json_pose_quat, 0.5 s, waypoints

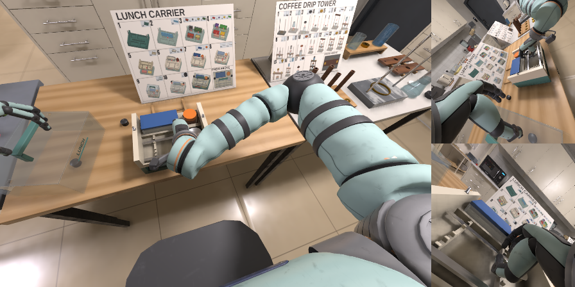R 478 -16 70, 32 3 -95, 94 -9 32, 7, tips 15 26 91, 15 53 92, 5 37 62. L 449 283 212, 0 0 -100, -67 74 0, 61, tips 13 -3 104, 18 -76 105, 3 -76 106. Base. Camera 180 -21 509, 47 -19 -86, -28 -96 6
{"right": {"position": [0.478, -0.016, 0.070], "rotation": [0.099, 0.728, 0.666, 0.132], "gripper": 0.007, "thumb": [0.015, 0.026, 0.091], "index": [0.015, 0.053, 0.092], "middle": [0.005, 0.037, 0.062]}, "left": {"position": [0.449, 0.283, 0.212], "rotation": [0.001, 0.361, -0.933, 0.002], "gripper": 0.061, "thumb": [0.013, -0.003, 0.104], "index": [0.018, -0.076, 0.105], "middle": [0.003, -0.076, 0.106]}, "base": [0.000, 0.000, 0.000]}

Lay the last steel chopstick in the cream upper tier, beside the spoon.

{"right": {"position": [0.473, -0.016, 0.080], "index": [0.015, 0.054, 0.091]}, "left": {"gripper": 0.060}}
